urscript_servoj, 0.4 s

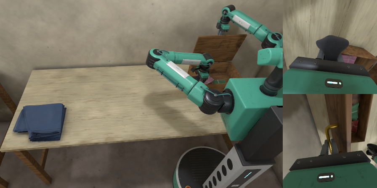R joints 107 0 -100 35 -72 98 -58, 772 -41 369, 0 0 -100, -100 -5 0, 10. L joints 102 44 -105 127 -89 81 -1, 449 163 189, 2 2 -100, 99 12 2, 29. Torso joints 630. Base. Camera -552 677 1169, 67 -6 -74, -6 -100 3
servoj([1.8637, 0.0086, -1.7430, 0.6149, -1.2641, 1.7126, -1.0208]) # right
rq_move(232) # right
servoj([1.7746, 0.7694, -1.8330, 2.2148, -1.5525, 1.4067, -0.0185]) # left
rq_move(188) # left
set_torso([0.630])
set_base([0.000, 0.000, 0.0000])

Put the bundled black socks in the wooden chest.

servoj([1.8665, 0.0082, -1.7414, 0.6143, -1.2628, 1.7146, -1.0233]) # right
rq_move(239) # right
servoj([1.7588, 0.6156, -1.8077, 2.0720, -1.5634, 1.3964, -0.0149]) # left
rq_move(190) # left
set_base([0.000, 0.000, -0.0001])
